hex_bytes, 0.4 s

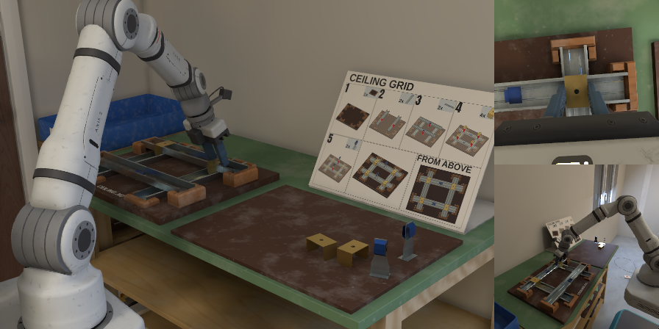R -90 561 1664, 27 93 26, 69 0 -72, 34. Camera 1471, -1 33 94, 100 3 0

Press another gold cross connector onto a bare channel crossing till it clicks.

8467FF726800800800FFF
